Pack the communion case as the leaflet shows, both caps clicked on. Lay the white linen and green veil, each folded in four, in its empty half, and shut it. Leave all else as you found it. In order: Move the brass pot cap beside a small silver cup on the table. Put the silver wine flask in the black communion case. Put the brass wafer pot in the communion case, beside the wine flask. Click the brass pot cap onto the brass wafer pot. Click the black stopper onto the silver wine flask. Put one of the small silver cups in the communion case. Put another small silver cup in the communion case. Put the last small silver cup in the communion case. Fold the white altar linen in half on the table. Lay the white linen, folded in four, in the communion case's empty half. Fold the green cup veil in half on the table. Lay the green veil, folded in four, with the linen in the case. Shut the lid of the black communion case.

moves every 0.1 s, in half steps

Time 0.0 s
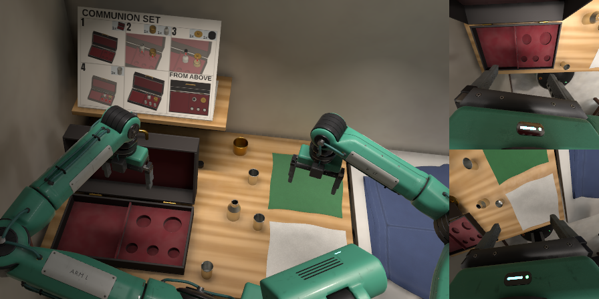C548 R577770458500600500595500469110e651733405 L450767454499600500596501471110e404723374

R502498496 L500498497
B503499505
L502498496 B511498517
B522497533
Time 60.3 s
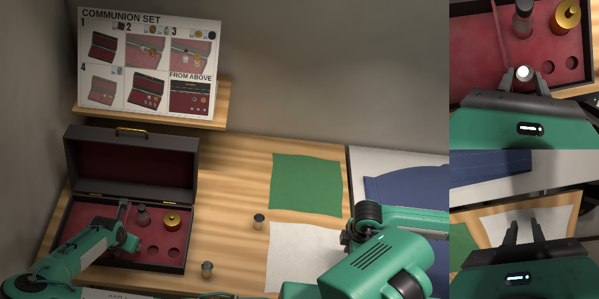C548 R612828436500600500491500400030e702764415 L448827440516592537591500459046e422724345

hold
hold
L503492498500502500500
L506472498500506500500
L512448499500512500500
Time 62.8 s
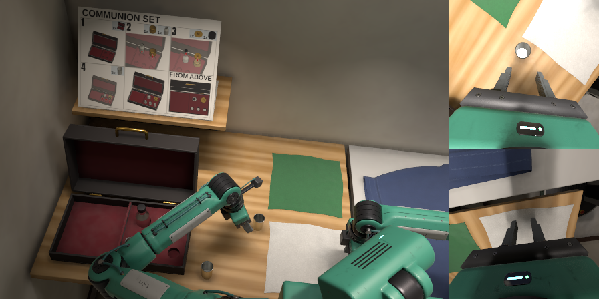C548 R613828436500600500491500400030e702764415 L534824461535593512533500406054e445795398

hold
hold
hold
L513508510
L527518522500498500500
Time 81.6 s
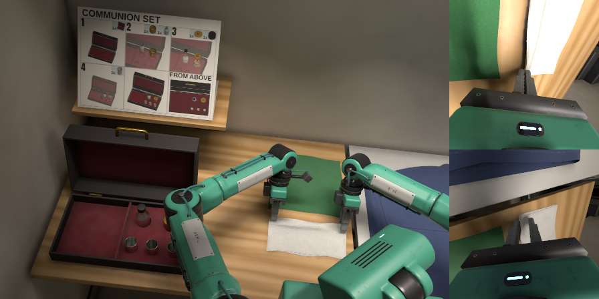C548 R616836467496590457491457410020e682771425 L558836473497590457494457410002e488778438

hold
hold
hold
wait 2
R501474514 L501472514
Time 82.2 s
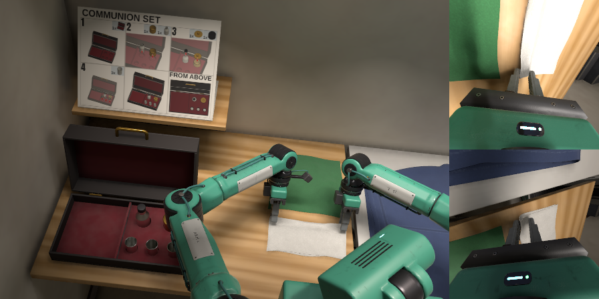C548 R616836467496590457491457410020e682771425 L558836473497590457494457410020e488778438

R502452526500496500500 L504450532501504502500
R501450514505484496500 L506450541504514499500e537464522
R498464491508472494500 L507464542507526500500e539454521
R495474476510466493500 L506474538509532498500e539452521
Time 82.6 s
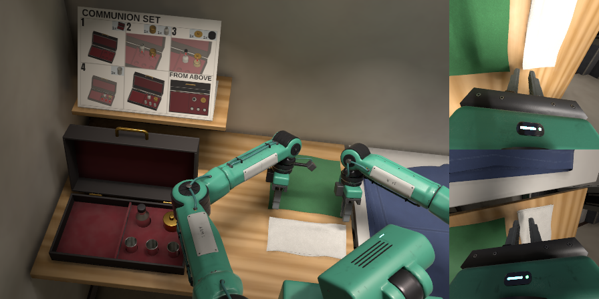C548 R616827470502591460500459409020e680765427 L559827481493591460484459410020e494771441

R493480470510466493500 L508480534510532497500e535464516
R489486466511464494500 L511486527510532497500
R487490462509464496500 L513490523510532497500
R484492459509466496500 L516492518510532497500
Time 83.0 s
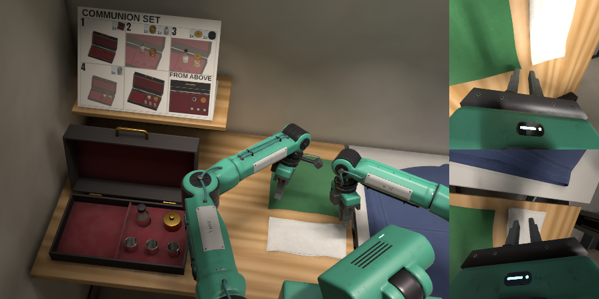C548 R613824463516594469523466409020e680761427 L561824488486594469462466414020e500765444

R481492462510466497500e495482504 L518494514509532496500
R478492461512466499500 L519494508509532496500
R477494460512466499500 L521494504508532494500
R474496459512466499500 L524496502508534494500
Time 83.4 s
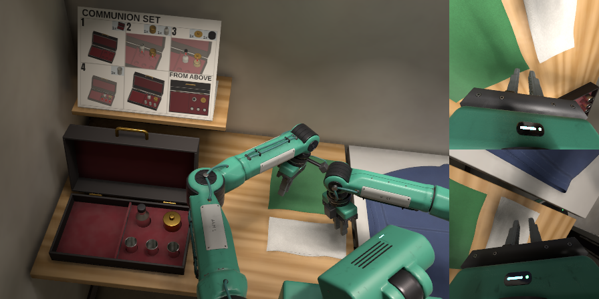C548 R609823455524595482545473415020e680758428 L565823491483596479441473424020e503763444

R471496462512464499500 L524498499508534494500
R469498466512464499500 L526498495507532492500
R469498469513466500536 L528498491507532492536e510494503
R468500471511466502500 L529500485507534492500
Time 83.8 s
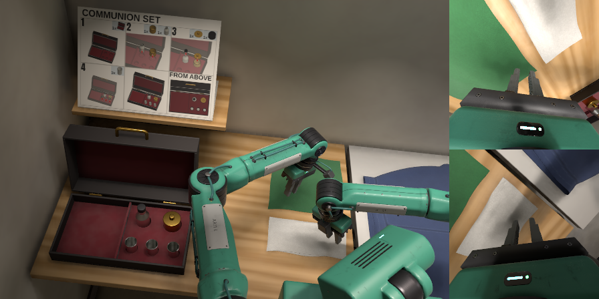C548 R602823448528596498566480428034e676756429 L571823490484598488422480440023e504763445

R468500474511466502500 L531500481507534492500
R466500478512466503500 L532502476504532492500
R464502482511466504500 L529502473503534490500
R468504487511466504500 L530504467503534490500
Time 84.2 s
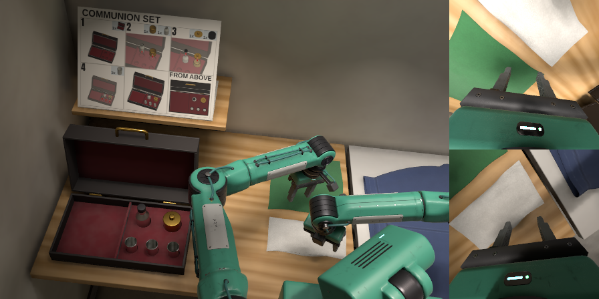C548 R595823444524596514583487446056e672755431 L578823486487599495409487462056e503763444

R470506493512466506500 L528506464503534490500
R470506500510464507500 L528506461503534490500
R472508503510464507500 L525508456503532490500
R476510511510466507500 L521510454502532489500
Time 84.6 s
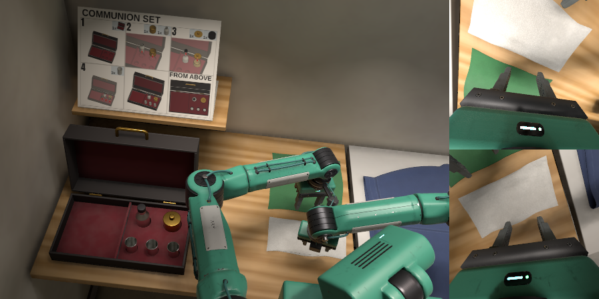C548 R588825444515595527595494470056e671755431 L584825478494600500401494486056e501765444

R481510514509470508500 L515512454500532490500e488506497
R486508515508476507500 L513510460500526493500e490504497
R494506512505482504500 L507506470501518494500
R496504505502488503500 L504504482500510497500
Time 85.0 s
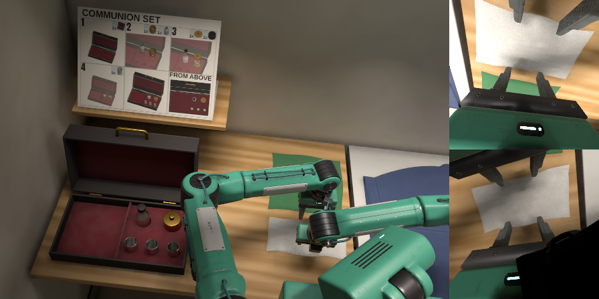C548 R585827447505594534599499488056e672755431 L587828469500600501400500506056e498767443

R498500501
L500498497
hold
hold
hold
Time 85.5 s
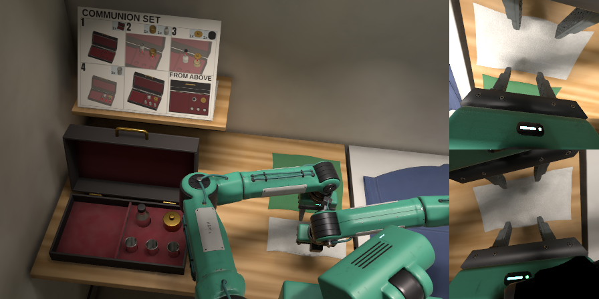C548 R585827447503594534600500490056e673756430 L586828469500600501400500507056e498767443

R502518503500502500500 L498518501500502500500
R506538508 L496538505498504501500
R506542508 L496542505498504501500
R505534504 L498534504
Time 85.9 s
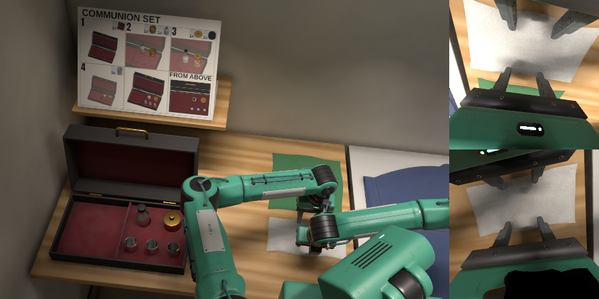C548 R586834449503594534599500489056e673759430 L586834470499600500400500509056e499770442

R503528500 L500528500
R500524497 L500524497
R499514498 L500514497
hold
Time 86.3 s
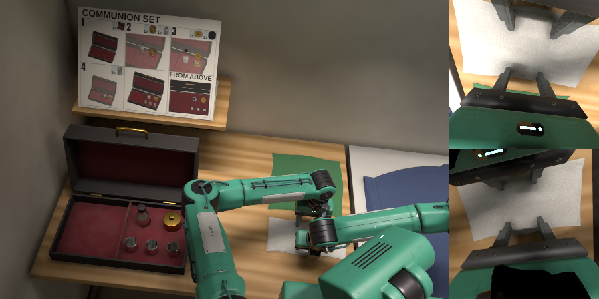C548 R586838449504594534599500489056e673762430 L586839470500600500400500510056e499773442

hold
R502504499500500500493 L499504498499502498493
hold
R499504498500500500493 L499504498500500500493
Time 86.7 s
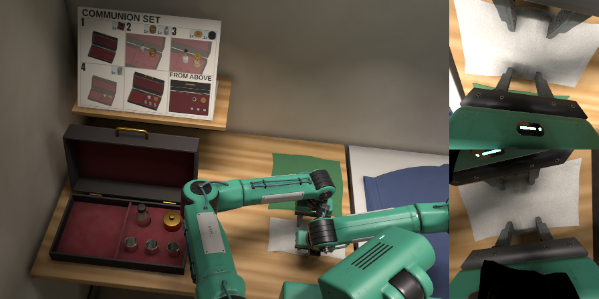C548 R586838449504594534599500489050e673762430 L586839470500600500401500510049e499773442

R499504498498500501493 L500504497500500500493
R500504497498500501493
R502504499500500500493 L499504498500500500493
R502504499500500500493
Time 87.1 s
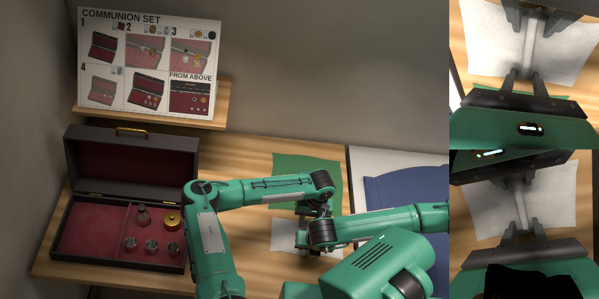C548 R586838449504594534599500489036e673762430 L586839470500600500401500510036e499773442

R500504497500500500493 L500504497500498500493
R500504497500500500493
R499504498500500500493 L499504498500500500493
R500504497498500501493
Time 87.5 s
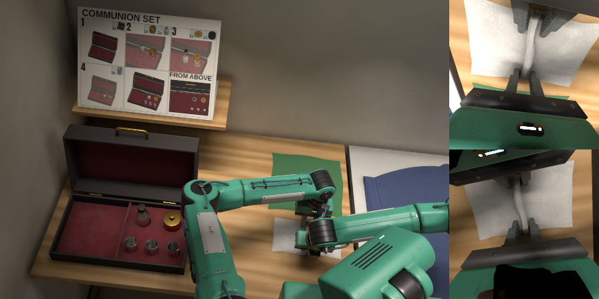C548 R586838449504594535599500489023e673762430 L586839470500600500400500510023e499773442

R500504497498500501493 L499504498500500500493
R500504497500500500493
R500504497500500500493 L500504497500500500493
hold
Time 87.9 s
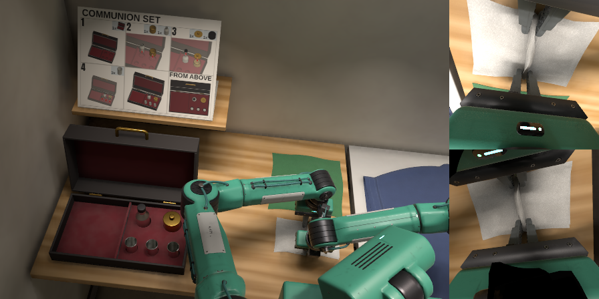C548 R586838449504594534599500489011e673762430 L586839470500600500401500510012e499773442

R502504499499500498496 L500504500500500500495
hold
hold
R500502497498500501500 L500502500
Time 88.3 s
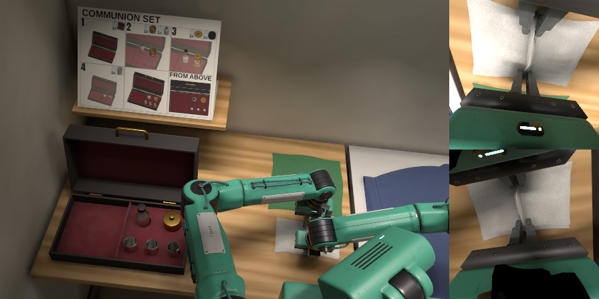C548 R586838449504594534599499489010e673762430 L586839470500600500401500510010e499773442

R500496497498500501497 L500496500500500500497
R500490497500500500497 L500490500500500500497
R502490499500500500497 L500488497500498500497
L499494496500498500497
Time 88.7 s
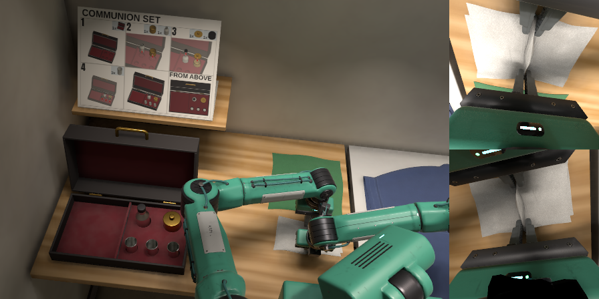C548 R586837449504594534599500489009e673761430 L586838470500600499400500510003e499772442

R499496498500500500497
hold
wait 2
R500500497 L500498500502502499500
R500500497501498502500
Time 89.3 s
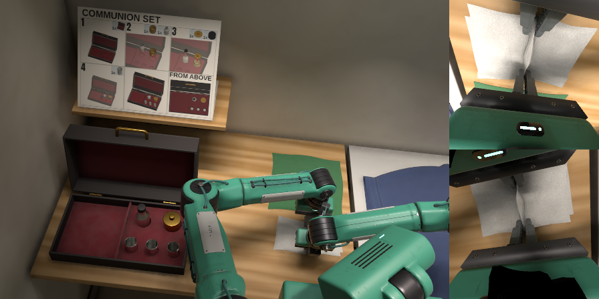C548 R586837449504594534599500489008e673761430 L586838470500600500401500510003e498772442

hold
hold
hold
R502508499
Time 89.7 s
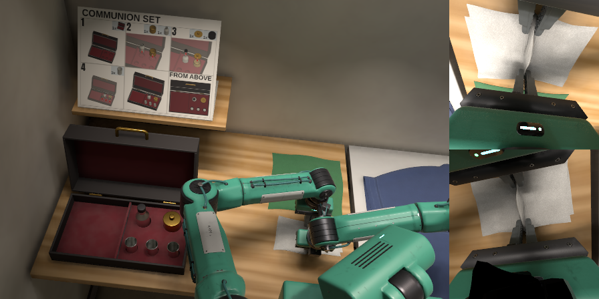C548 R586837449503594534600500490008e673761430 L586838470500600500401500510003e498772442

R502514499500500500540
R502510499500500500540
R500506497499500498540
R502506499499500498525 L500500500
